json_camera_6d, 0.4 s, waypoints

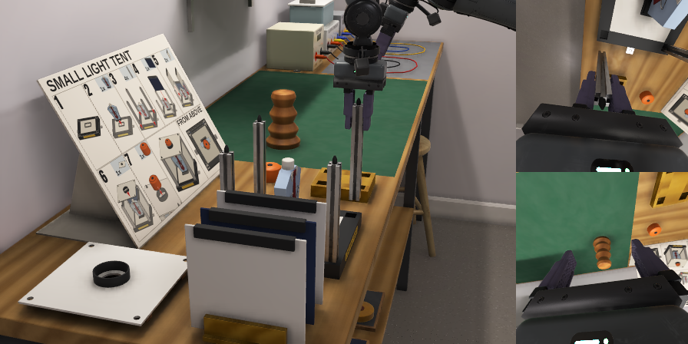R 295 -292 1671, -36 83 43, -30 34 -89, 94. L 198 -98 1344, 1 93 37, -95 -10 28, 25. Base. Camera 606, -1 -93 -36
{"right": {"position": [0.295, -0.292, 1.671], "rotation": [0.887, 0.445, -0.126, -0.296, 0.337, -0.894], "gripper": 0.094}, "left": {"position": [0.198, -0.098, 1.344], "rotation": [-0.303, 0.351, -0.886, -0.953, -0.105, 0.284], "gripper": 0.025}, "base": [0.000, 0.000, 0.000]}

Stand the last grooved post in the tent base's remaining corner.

{"right": {"position": [0.295, -0.292, 1.671], "rotation": [0.887, 0.445, -0.126, -0.296, 0.338, -0.893], "gripper": 0.094}, "left": {"position": [0.184, -0.074, 1.303], "rotation": [-0.303, 0.350, -0.887, -0.953, -0.105, 0.284], "gripper": 0.000}, "base": [0.000, 0.000, 0.000]}
